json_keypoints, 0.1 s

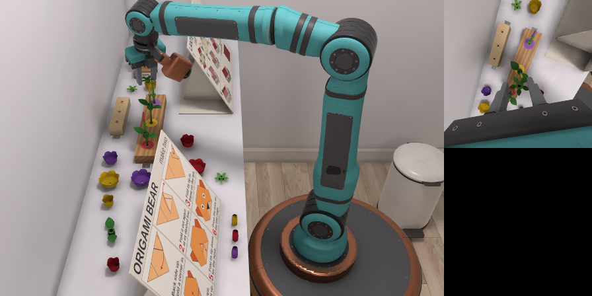R 645 -186 215, 11 -13 -99, -78 -63 0, 38. Base. Camera 296 1019 1048, 7 -74 -67, -100 -10 0
{"arm": {"points": [631.2, -170.0, 333.6, 667.0, -167.7, 215.5, 622.1, -203.9, 215.3]}, "base": [0.0, 0.0, 0.000]}

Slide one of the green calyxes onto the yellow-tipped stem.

{"arm": {"points": [630.5, -180.8, 319.1, 665.9, -179.3, 201.1, 622.2, -214.5, 200.9]}, "base": [-0.1, 0.1, 0.000]}
